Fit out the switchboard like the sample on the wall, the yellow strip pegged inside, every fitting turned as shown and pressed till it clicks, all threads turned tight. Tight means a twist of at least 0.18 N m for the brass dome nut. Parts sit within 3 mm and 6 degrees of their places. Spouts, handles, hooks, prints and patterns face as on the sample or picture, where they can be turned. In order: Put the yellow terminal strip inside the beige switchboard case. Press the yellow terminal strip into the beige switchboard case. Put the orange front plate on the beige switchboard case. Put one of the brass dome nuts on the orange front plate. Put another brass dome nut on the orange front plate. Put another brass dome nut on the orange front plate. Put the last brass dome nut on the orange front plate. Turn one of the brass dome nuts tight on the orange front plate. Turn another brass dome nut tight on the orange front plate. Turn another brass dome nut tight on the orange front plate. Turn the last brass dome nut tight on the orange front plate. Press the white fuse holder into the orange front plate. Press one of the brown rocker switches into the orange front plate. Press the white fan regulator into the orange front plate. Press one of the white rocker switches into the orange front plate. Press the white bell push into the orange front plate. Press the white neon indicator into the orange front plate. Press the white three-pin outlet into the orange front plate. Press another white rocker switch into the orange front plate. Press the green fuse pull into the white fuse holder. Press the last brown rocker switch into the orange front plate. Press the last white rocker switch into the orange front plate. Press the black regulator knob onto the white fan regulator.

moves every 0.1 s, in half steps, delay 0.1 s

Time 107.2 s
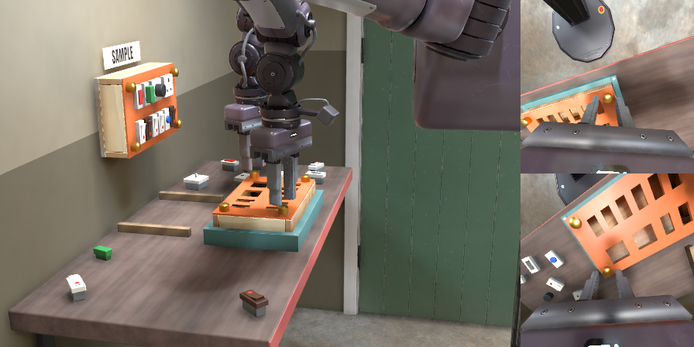C516 R495588566500600500434500425030e539474609 L507588513501600500438500422030e495490446

R504518501 L502518499
R502516501 L502516501
R502510499 L502510501
R502504499
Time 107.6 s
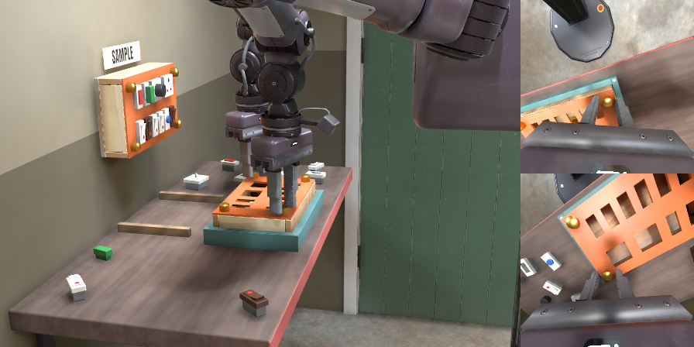C516 R495592566500600500434500425030e538476609 L507592513500600500437500422030e494492447

hold
hold
R502498501499500502484 L502498501500500500484
hold
R502498501500500500500
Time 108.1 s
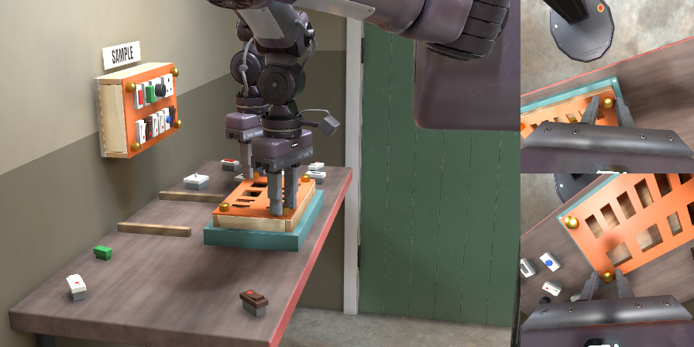C516 R495592566500600500434500425030e538477609 L507592512500600500438500422030e494492447

hold
hold
L502500501
hold
R502500501500500500496 L502500501500500500496
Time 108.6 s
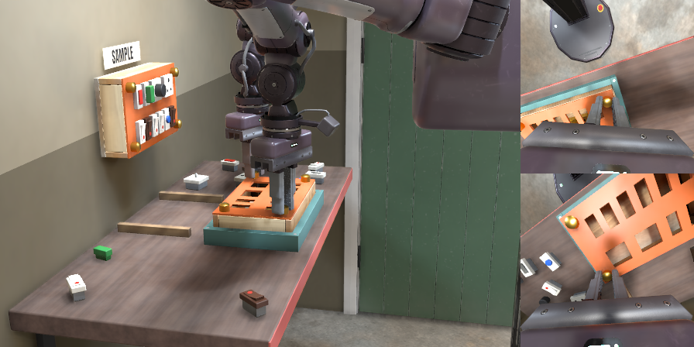C516 R495592566500600500434500425018e538476609 L507592512500600500437500422017e494492447

hold
hold
R502500501500530500500 L502500501500530500500
R502502501500566500500 L502502501500566500500e501488504
R502502499500590500500e496534522 L502502501500590500500
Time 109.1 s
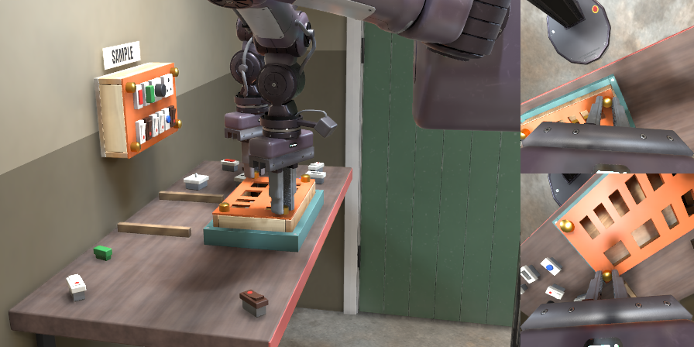C516 R495592566500600500423500436018e538477610 L507592512500600500426500433017e494492447

R502504499500606500500e495550530 L502504501500606500500
R502504501500614500500 L502504501500614500500
R502506501500614500500 L502506501500614500500e503484511
R504506501500614500500 L502506501500614500500
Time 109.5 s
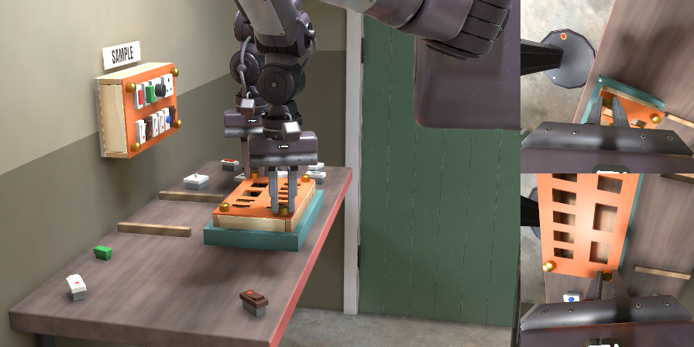C516 R495592566500600500401500511018e537485615 L507592512500600500400500507017e494488449

R504506499500614500500 L502506501500616500500
R504506499500614500500e498526508 L502506501500616500500e503482511
R504506499500614500500e498518506 L502506501500614500500
R504506499500614500500 L502506501500614500500
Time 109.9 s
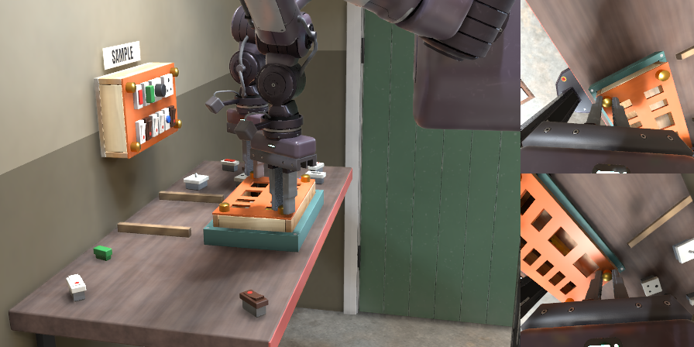C516 R495592566500600500444500583018e537491618 L507592512500600500441500581017e495484451

R504506499500614500500e498524506 L500506500500614500500e504482514
R504506499500614500500 L500506500502614501500
R504506499500616500500e499518504 L501506502502616501500e506480516
R504506499498614499500e500502500 L501506502500616500500
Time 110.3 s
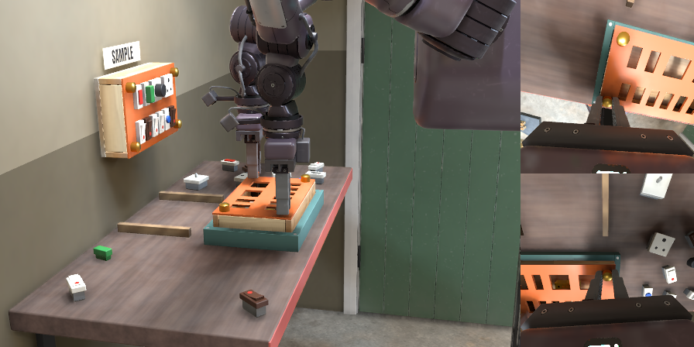C516 R495592566500600500528500596018e537495620 L507592512500600500524500597017e497479453

R504506499498614499500e499498498 L501506502500614500500
R504506499500614500500 L501506502502614501500e498504501
R504504499500614500500e497504497 L501506502502616501500
R504504499498614499500e499504498 L501506502502616501500e496510501
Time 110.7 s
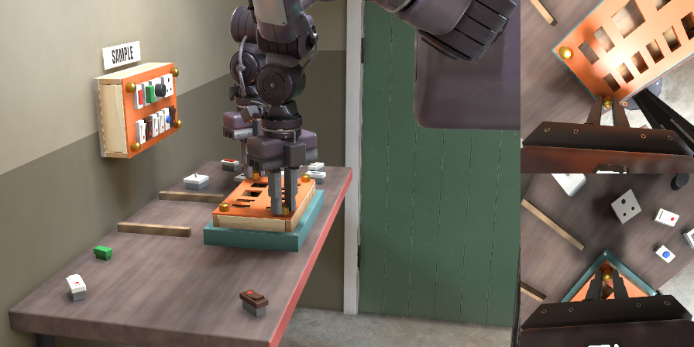C516 R495592567499600500591500541018e538496620 L507592512500600500590500544017e498475455

R504504499498614499500e499500498 L501506502500614500500
R502504499498616499500e497502497 L501504502500614500500e498502506
R502504499500614500500e496508499 L501504502502616501500e494512498
R502504499500614500500e497502497 L501504502502616501500
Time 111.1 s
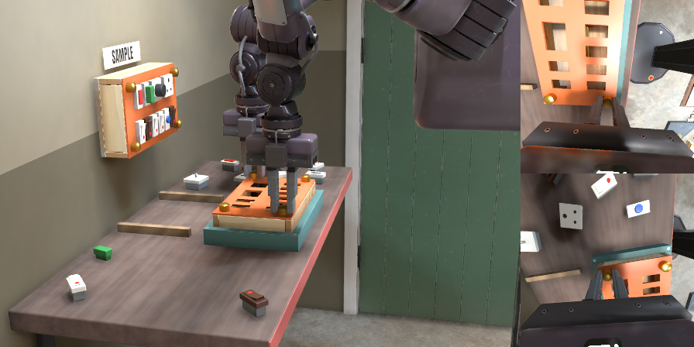C516 R495592567500600500590500456018e538495620 L507592512500600499592500460017e498475456

R502504499500614500500 L501504502500614500500e497506503
R502504499500614500500e498504499 L503504503500614500500
R502504499498612499500e499502498 L503504503500612500500e498498506
R502504499500598500500 L503504503500598500500
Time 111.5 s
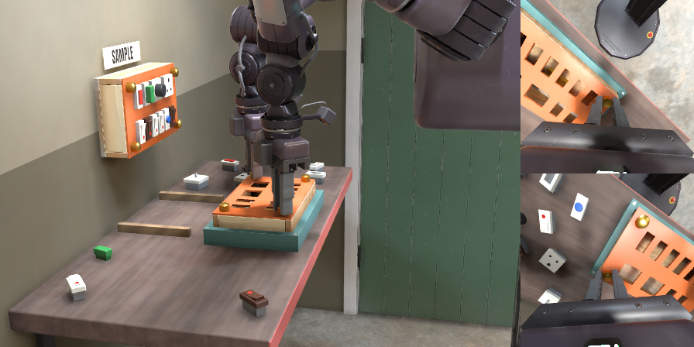C516 R495592566500600500525500403018e538496620 L507592512500600499528499404017e498475456

R502504499500576500500 L504504501501578498500
R502504499498544499500 L504504501501546498500
hold
hold
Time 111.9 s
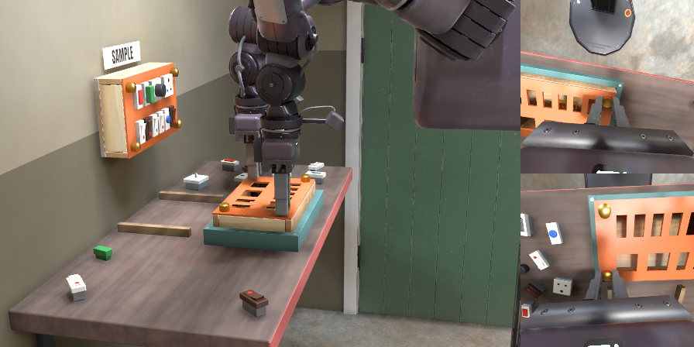C516 R495592566500600500478500402018e538498620 L507592512500600499481500402017e499473457

hold
R502504499500500500510 L502504501502500501510
R502504499500500500508 L502504501502500501508
hold
hold
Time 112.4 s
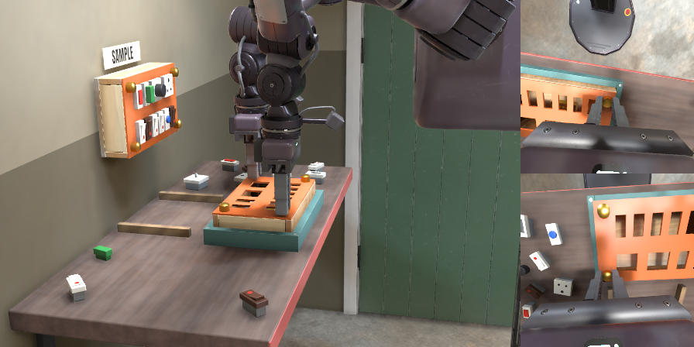C516 R495592566500600500478500403018e538498620 L507592512500600500481500402018e499473457

hold
R502500501
R504498501499482502500 L504498499500482500500
R504496499499452502500e499484496 L504498501500452500500e496506501
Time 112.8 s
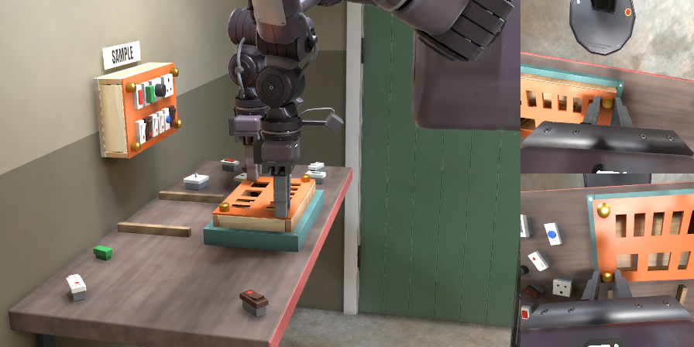C516 R495593566500600500480500402026e538498620 L507593512500600500483500401025e499474457

R502496499500422500500 L502498501500422500500
R501496498500400500500 L502496499500400500500
R501498498500388500500e497476489 L501496498500388500500
R501496498500382500500 L502498499500384500500
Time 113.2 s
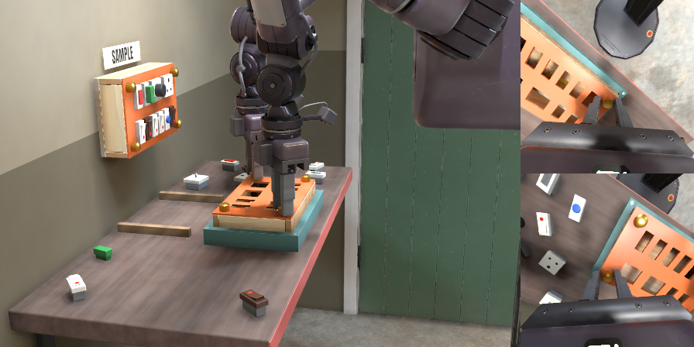C516 R495592566500600500542500409026e538495620 L507592513500600500545500411025e498476455

R502496499500382500500 L502498501500382500500e493522489
R504498501500384500500e498474485 L502498499500382500500
R502498501500384500500 L502498499500384500500
R502498499500384500500 L502500499500384500500
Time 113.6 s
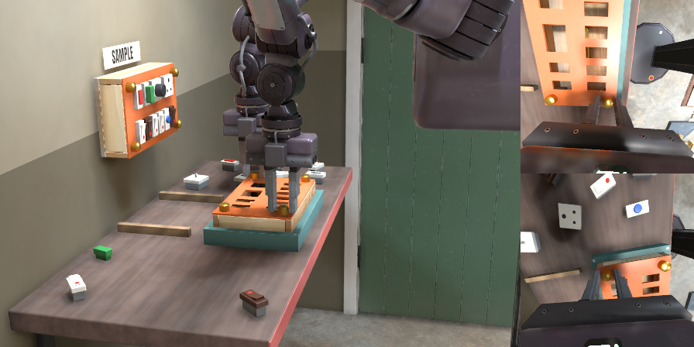C516 R495592567500600500597500476026e538488617 L507592512500600500598500480025e496481452

R502500499500384500500e498472480 L502500501500384500500e493520494
R502500501500384500500 L502500501500384500500
R502498501499384502500e498488491 L502500501500384500500
R502498499500382500500 L502498501500382500500
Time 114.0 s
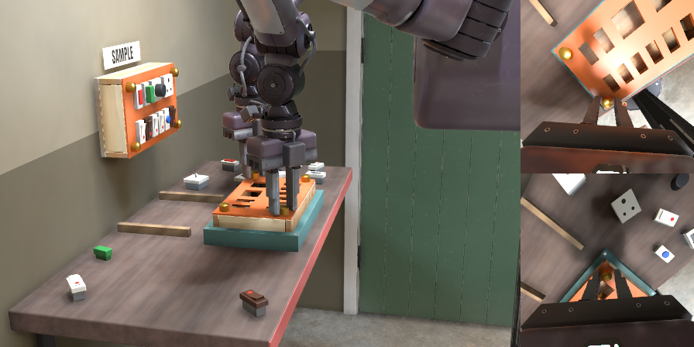C516 R495592567500600500580500560026e537482613 L507592512500600500578500563025e495486449

R502500501500384500500e496504499 L502498501500384500500e497518495
R500498500500384500500e499510504 L502500499500384500500
R502498501500384500500e499506502 L502500501500384500500
R502498499500384500500 L502498501500384500500
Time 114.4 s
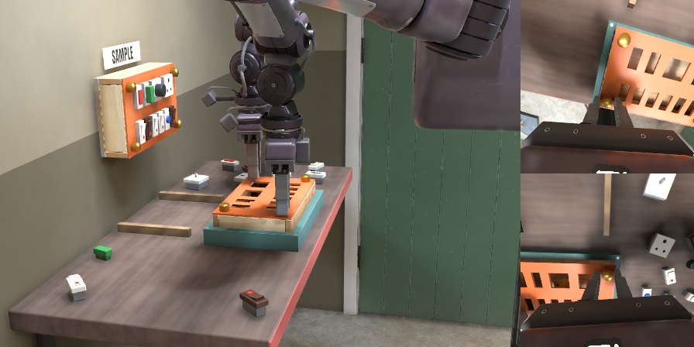C516 R495592566500600500503500600026e537482613 L507592513500600501500499600025e494490447

R502500499500384500500e498500499 L502498499498384499500
R502500501500384500500e498510506 L502500499498382499500
R502500501500384500500 L502500501500382500500e498510499
R502498501498384499500e498504499 L502500501500384500500e501492502
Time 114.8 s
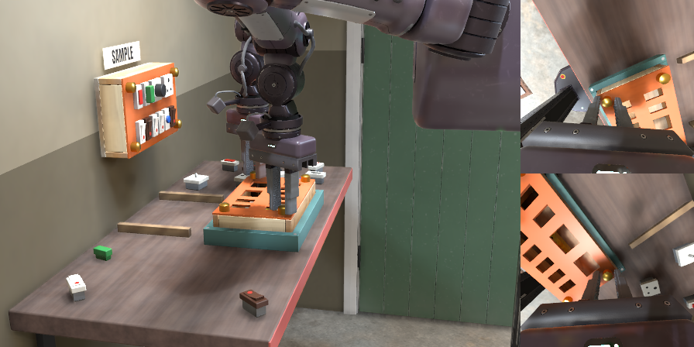C516 R495592566500600500424500565026e537482613 L507592512500600500422500562025e493495446

R502498501500384500500 L502498499500384500500
R504500501500382500500e498506499 L502498501500384500500e498510499
R502498499500382500500 L502500499500384500500e501494504
R502498501500384500500 L502500499500384500500e502490509
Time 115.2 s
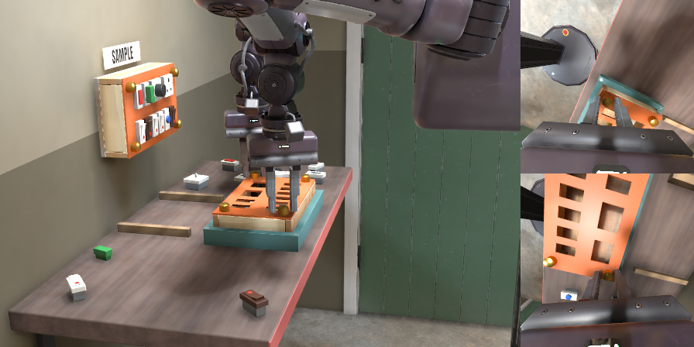C516 R495592566500600500402500481026e538482613 L507592513500600500402500478025e493495446

R502498501500392500500 L502498501500392500500
R502500499500410500500 L502498501500410500500
R502500499500438500489 L502500499500438500489
R502498501500472500500 L502500499500472500500
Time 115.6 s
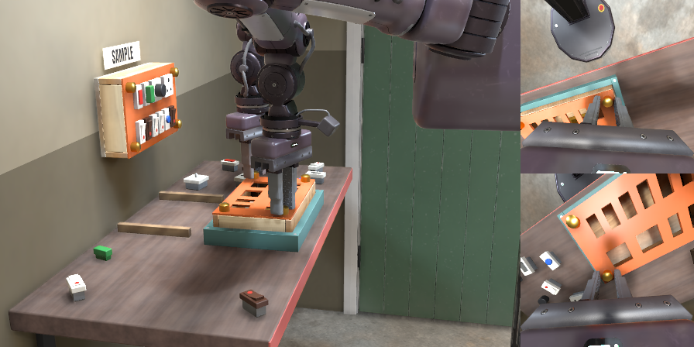C516 R495592566500600500440500420026e538477609 L507592512500600500443500418025e493495446

R502498501 L502498501
hold
hold
hold
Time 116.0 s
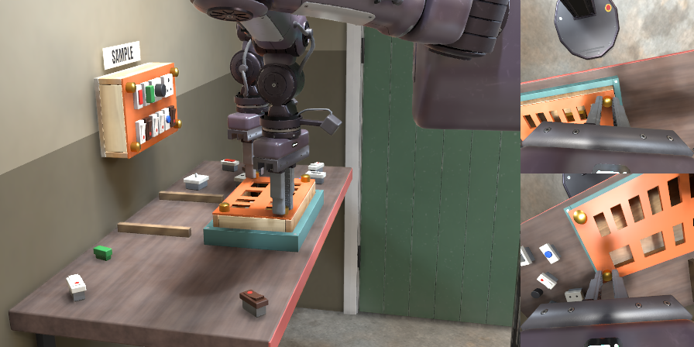C516 R495592566500600500446500416018e538476609 L507592512500600500449500414018e493496446

R502500499500518500496 L502500501500518500500
R502500499500548500500 L502500501500548500496e501490504
R502502499500578500500 L502502501500578500500
R502502501500602500500 L502502501500600500500e502484509
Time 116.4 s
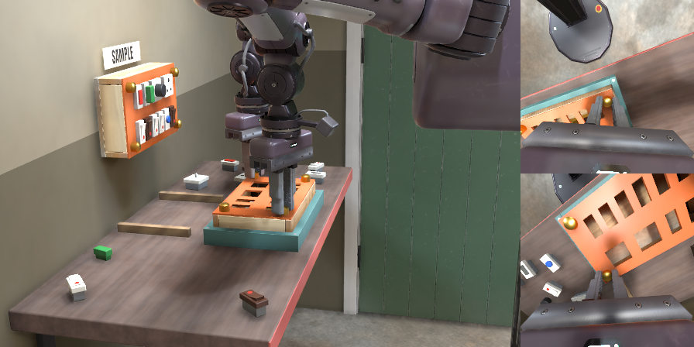C516 R495592566500600500427500432017e537477610 L507592512500600500429500430017e493495446

R502504501500614500500 L502504501500612500500
R502504501500616500500 L502506501500616500500
R502506501500616500500 L502506501500616500500e502484509
R502506499500618500500 L502506501500618500500
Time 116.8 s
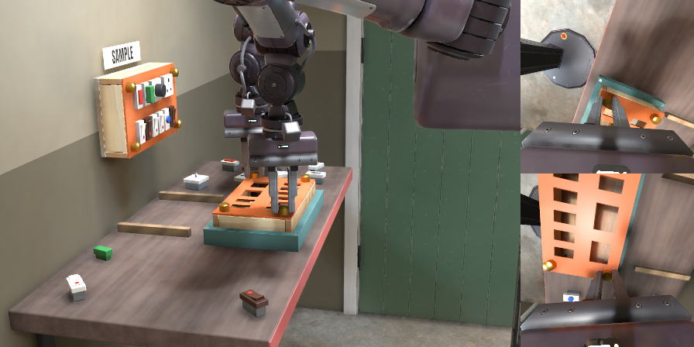C516 R495592566500600500400500510017e537484614 L507592512500600500400500507017e494491448

R504506499500618500500 L502506501500618500500e503480511
R504506499500618500500 L502506501500618500500
R504506499500618500500 L500506500500616500500
R504506499500616500500e500526508 L500506500500616500500e503482511
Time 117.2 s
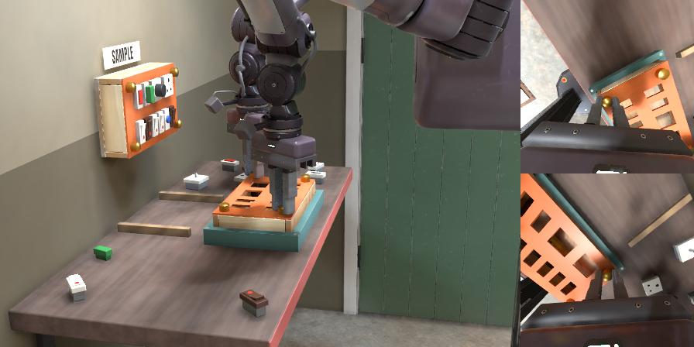C516 R495592566500600500446500584017e537490618 L507592512500600500443500582017e495486450

R504506499500616500500 L500506500502618501500
R504506499500618500500 L500506500502618501500
R504504499500618500500e498510501 L499506502500616500500e504482516
R504504499500616500500e497504497 L499504502500616500500
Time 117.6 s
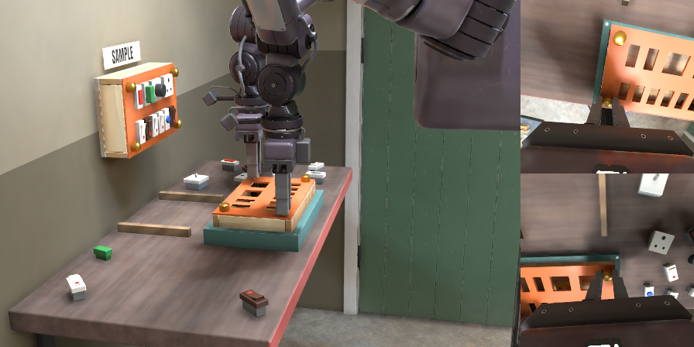C516 R495592566500600500531500595017e538496620 L507592512500600500528500596017e496482451

R504504499500616500500e497504497 L501504502502616501500
R504504499498618499500e499500498 L501504502502616501500
R504504499498618499500e500502500 L501504502502618501500
R504504499500618500500e497502497 L501504502502618501500e500502506
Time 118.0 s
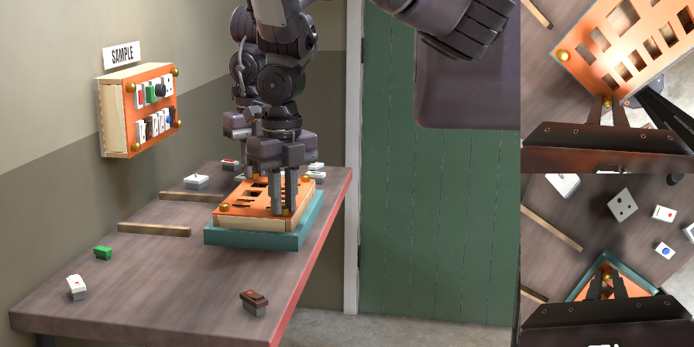C516 R495592567500600500594500535017e538495620 L507592512500600500592500539017e498477455

R502504499500616500500 L501504502500616500500
R502504499500616500500e499500498 L501504502500616500500e498502506
R502504499498618499500e499500498 L501504502500618500500e496508499
R502504499500618500500e498502499 L503504503502618499500
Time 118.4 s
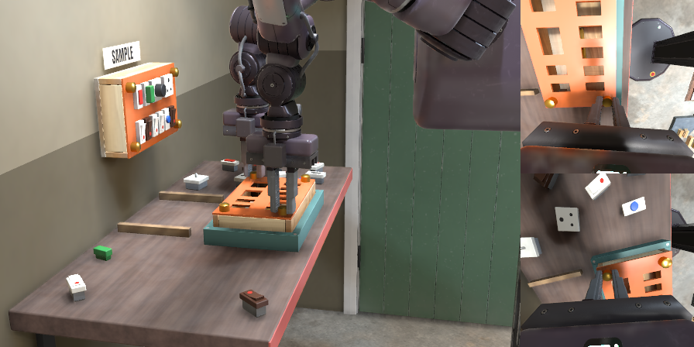C516 R495592567500600500586500450017e538496620 L507592512500600499588500452017e498475456

R502504499500618500500e499502498 L503504503501618498500e496506501
R502504499500616500500 L503504503500618500500
R502504499500608500500 L503504503500608500500
R502504499500592500500e499516504 L503504503500590500500
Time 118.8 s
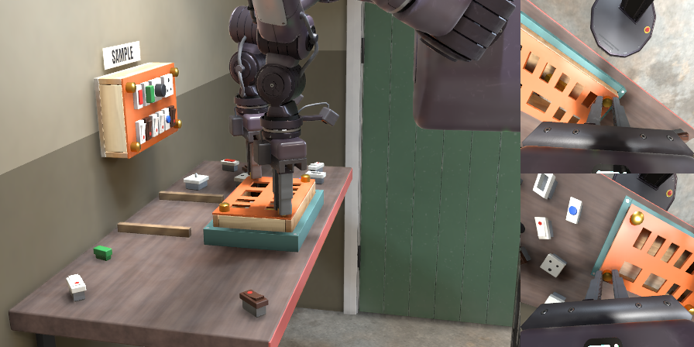C516 R495592566500600500516500401017e538497620 L507592512500600499519499402017e498475456

R502504499500564500500 L504504501500562500500
R502504499500528500500 L504504501500528500500
hold
hold
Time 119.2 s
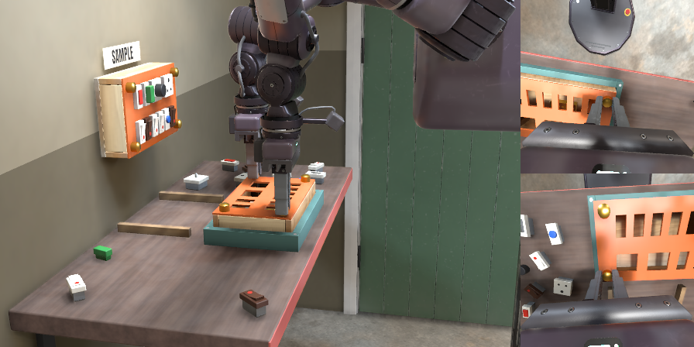C516 R495592566500600500478500402017e538499621 L507592512500600499481499402017e500473457

R502504499500500500510 L504504501501500498510
R502504499500500500508 L504504501501500498508
hold
hold
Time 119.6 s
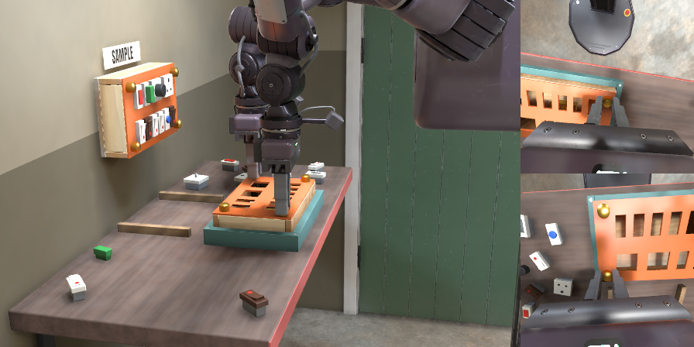C516 R495592566500600500478500403026e538499621 L507592512500600499481499402017e499473457

hold
R502498501
R502498501499494502500 L502498499501494502500
R502498499499468502500 L502498499501468502500
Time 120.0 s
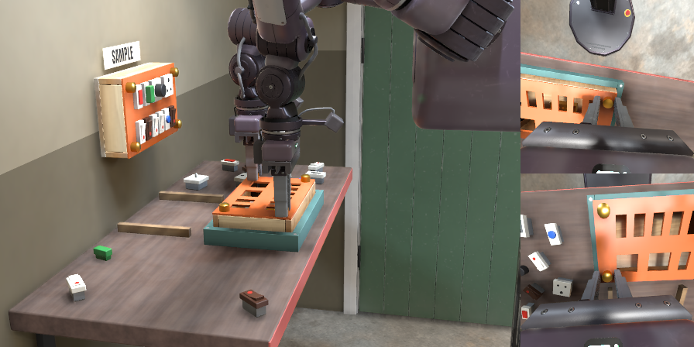C516 R495593566500600500478500402025e538499621 L507593513500600500482500402025e499473458

R502496499500436500500 L502496501500436500500
R502496499500410500500e497480491 L502496501501410498500
R502498501500392500500 L501498498500392500500
R502496501500384500500 L502498499500384500500
